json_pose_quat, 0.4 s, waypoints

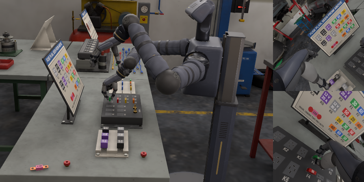R 515 72 879, 0 0 -100, 98 21 0, 4, tips 15 37 124, 24 56 125, 6 56 125, -10 43 56, -22 42 51. L 461 355 1146, 0 0 -100, -100 0 0, 96, tips 15 12 123, 21 -106 124, 4 -106 125, -13 -107 122, -28 -104 102. Base. Camera 102 1726 1554, 15 -93 -35, -98 -18 5
{"right": {"position": [0.515, 0.072, 0.879], "rotation": [0.000, -0.629, -0.777, 0.000], "gripper": 0.004, "thumb": [0.015, 0.037, 0.124], "index": [0.024, 0.056, 0.125], "middle": [0.006, 0.056, 0.125], "ring": [-0.010, 0.043, 0.056], "little": [-0.022, 0.042, 0.051]}, "left": {"position": [0.461, 0.355, 1.146], "rotation": [0.000, 0.708, -0.707, 0.000], "gripper": 0.096, "thumb": [0.015, 0.012, 0.123], "index": [0.021, -0.106, 0.124], "middle": [0.004, -0.106, 0.125], "ring": [-0.013, -0.107, 0.122], "little": [-0.028, -0.104, 0.102]}, "base": [0.000, 0.000, 0.000]}

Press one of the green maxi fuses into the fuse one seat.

{"right": {"position": [0.514, 0.072, 0.871], "rotation": [0.001, -0.629, -0.777, 0.001], "gripper": 0.000, "thumb": [0.018, 0.061, 0.114], "index": [0.021, 0.043, 0.120], "middle": [0.006, 0.045, 0.119], "ring": [-0.010, 0.043, 0.057], "little": [-0.022, 0.042, 0.052]}, "left": {"position": [0.462, 0.355, 1.146]}}
